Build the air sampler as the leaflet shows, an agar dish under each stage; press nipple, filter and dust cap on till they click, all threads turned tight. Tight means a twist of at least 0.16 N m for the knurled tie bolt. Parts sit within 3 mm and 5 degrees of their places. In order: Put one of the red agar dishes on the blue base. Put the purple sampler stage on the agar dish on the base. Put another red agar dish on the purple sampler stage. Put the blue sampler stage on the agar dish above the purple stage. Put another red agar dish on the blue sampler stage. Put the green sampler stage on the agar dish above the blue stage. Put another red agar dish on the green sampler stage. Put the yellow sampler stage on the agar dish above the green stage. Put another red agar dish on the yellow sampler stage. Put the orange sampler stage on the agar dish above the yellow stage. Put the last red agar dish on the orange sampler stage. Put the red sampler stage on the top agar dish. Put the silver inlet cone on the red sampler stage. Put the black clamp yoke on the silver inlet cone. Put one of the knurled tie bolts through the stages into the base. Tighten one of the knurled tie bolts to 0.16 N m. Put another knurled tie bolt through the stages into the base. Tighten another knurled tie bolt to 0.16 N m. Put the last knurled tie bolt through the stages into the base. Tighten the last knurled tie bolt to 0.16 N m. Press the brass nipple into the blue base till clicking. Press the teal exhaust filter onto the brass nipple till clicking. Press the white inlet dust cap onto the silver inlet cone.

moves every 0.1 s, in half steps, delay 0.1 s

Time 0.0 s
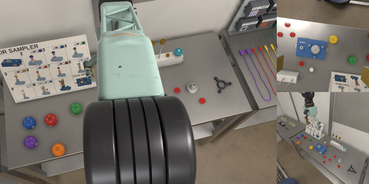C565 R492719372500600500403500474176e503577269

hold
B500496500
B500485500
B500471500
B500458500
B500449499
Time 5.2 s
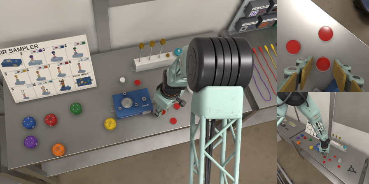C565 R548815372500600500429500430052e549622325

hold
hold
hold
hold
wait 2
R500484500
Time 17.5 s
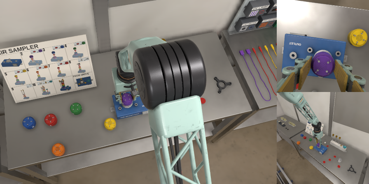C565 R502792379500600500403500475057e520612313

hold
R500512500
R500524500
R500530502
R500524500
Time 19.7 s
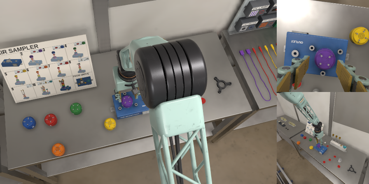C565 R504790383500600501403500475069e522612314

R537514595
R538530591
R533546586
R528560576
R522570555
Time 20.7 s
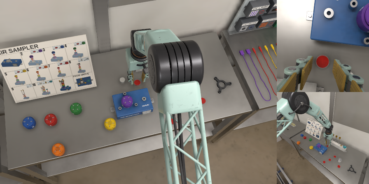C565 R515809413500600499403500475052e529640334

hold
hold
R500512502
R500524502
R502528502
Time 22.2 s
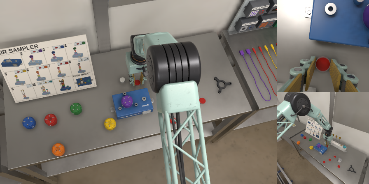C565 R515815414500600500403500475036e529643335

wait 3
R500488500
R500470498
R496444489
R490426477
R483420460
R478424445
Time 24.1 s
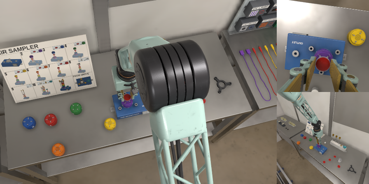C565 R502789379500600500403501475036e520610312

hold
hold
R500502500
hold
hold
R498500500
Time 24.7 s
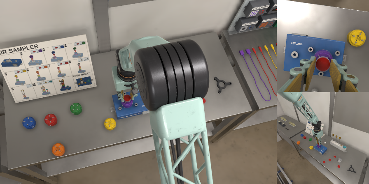C565 R502789379500600500403500475036e520610312

hold
hold
hold
R502508500
R502516500
R500518500
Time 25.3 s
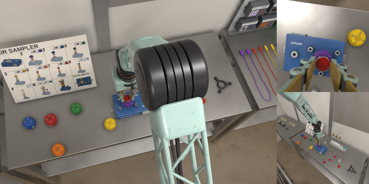C565 R502790379500600500403500475036e520611313

R500514500
R500510500
R500510500
hold
hold
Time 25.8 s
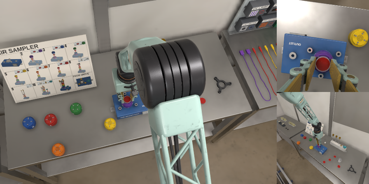C565 R502794379500600500403500475036e520612314

R500502500500500500511
hold
hold
hold
hold
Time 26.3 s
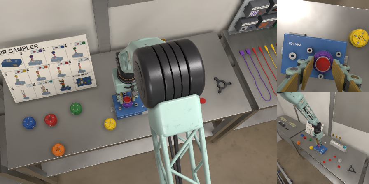C565 R502794379500600500403500475048e520613314

hold
R498484498
R491470497500500500524
R464466492
R432474486
R407488480
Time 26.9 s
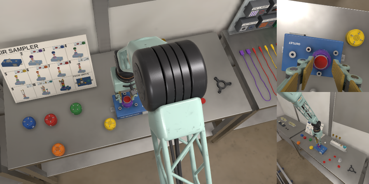C565 R497788378500600500403500475054e516609310

R397498478
R395508478
R395512478
R395514478
R393514478
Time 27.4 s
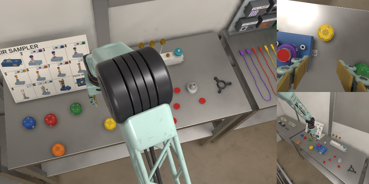C565 R469789372501600500403501475072e498612305

R392514476
R394514476
R395514478
R395514478
R395514478
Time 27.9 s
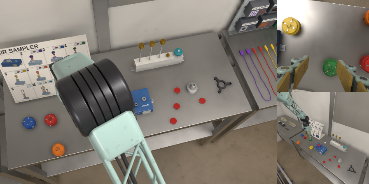C565 R441793366502600500403502475072e480619301

R395514478
R395514478
R395514478
R395514478
R395516478
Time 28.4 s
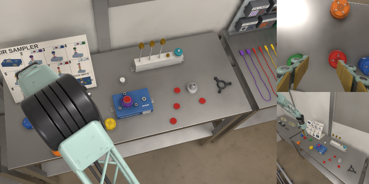C565 R413796359502600500403502475072e463629296

R395516478
R401516479
R414516483
R429518486
R452516490
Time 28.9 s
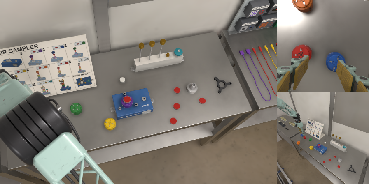C565 R387800354502600500403502475072e449640291

R471516495
R487508498
hold
hold
hold
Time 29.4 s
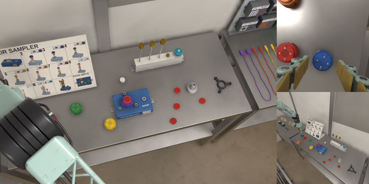C565 R381803353501600500403501475072e447642291

R500514500
R502526502
R500538502
R500538502
R500530500
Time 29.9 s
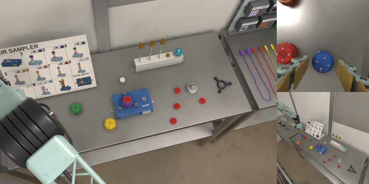C565 R382809353500600500403500475072e446647293

R500522500
hold
hold
hold
R500500500
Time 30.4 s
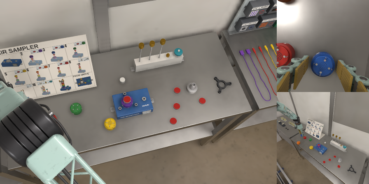C565 R382812353500600500403500475072e445648293

hold
R500500500500500500479
hold
R500500500
hold
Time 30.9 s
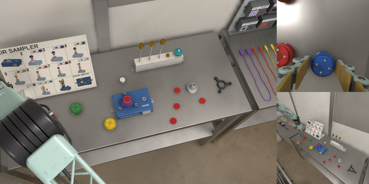C565 R382812353500600500403500475056e445649293

hold
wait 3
R500484500
R502466500
R513442502500502500500
R530434507500504500500
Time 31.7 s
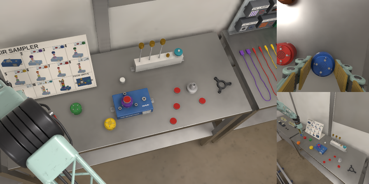C565 R382806353500600501403500475056e447643292

R561444514498508500500
R591464519498512498500
R603480522498516498500
R605480522498516498500
R603480522497514496500
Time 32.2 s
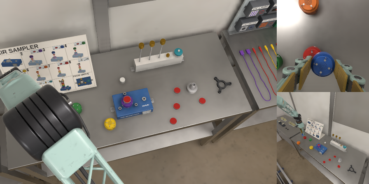C565 R405796358498600501401498486056e462628295

R606482524497514496500
R606482524499514496500
R605482522499516496500
R603482522499516496500
R605482522499514496500
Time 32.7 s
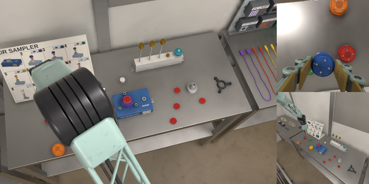C565 R433792364499600500400499500056e479618300

R605482522499514496500
R603482522499514496500
R603482522500514498500
R605480522500516498500
R605482522500516498500
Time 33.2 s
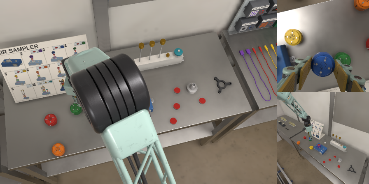C565 R461787370498600501401498514056e496611303

R604482524499514496500
R604482524499514496500
R605482522499516496500
R603484522499516496500
R597486521500514498500
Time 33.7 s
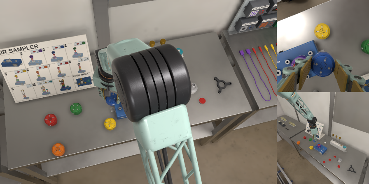C565 R489782376499600500404499528056e514605306

R578500517500510498500
R557514512500508498500
R528524507
R509526503
R500516500
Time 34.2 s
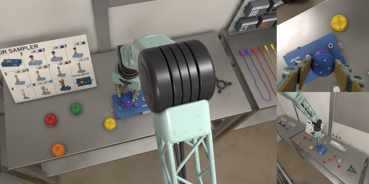C565 R502785379499600500406499533056e522607310

R498504498502500498500
hold
R500500500
R500502502
R500512502
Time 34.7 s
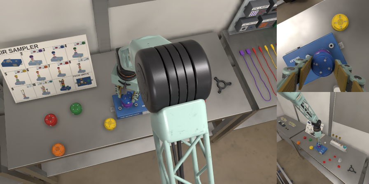C565 R502786379500600500406500533056e521608310

R500524502
R500530502
R500526500
R500518498
R500512498
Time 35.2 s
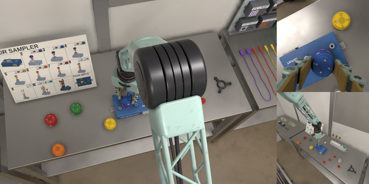C565 R502793379500600500406500533056e520612313

R500506500
hold
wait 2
R500502500500500500513
hold
hold
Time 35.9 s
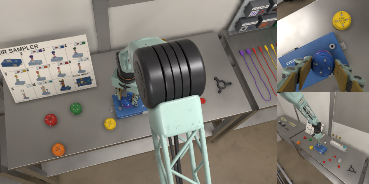C565 R502793379500600500406500533058e520612314

hold
hold
hold
R500484500
R500466500
R502438500
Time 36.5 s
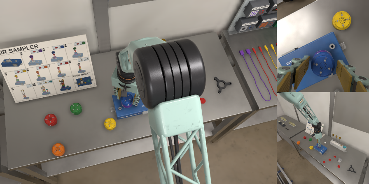C565 R502791379500600500406500533069e520610312

R504424499500498500482
R519436493500494500500
R538464487498490500500
R562504481498484500500
R579534474498478500500
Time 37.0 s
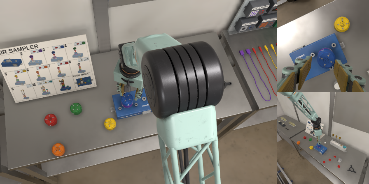C565 R507777378500600501404499528051e527601305

R586550471498476498500
R589550472500474498500
R588548470500474498500
R590548470500476498500
R588548470500476498500
